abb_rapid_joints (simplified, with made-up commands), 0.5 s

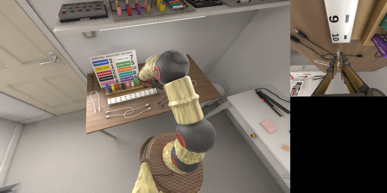R joints -23 19 32 94 -52 55 135, 587 42 75, 18 -62 -76, 96 28 -1, 7. Torso joints 133. Base. Camera 45 195 827, 51 0 -86, 1 -100 0
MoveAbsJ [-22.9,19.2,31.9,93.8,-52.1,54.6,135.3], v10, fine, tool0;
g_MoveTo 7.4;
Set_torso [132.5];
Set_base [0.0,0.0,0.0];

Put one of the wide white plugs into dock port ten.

MoveAbsJ [-23.8,20.4,32.9,93.2,-52.2,53.6,137.1], v50, fine, tool0;
g_MoveTo 0.4;
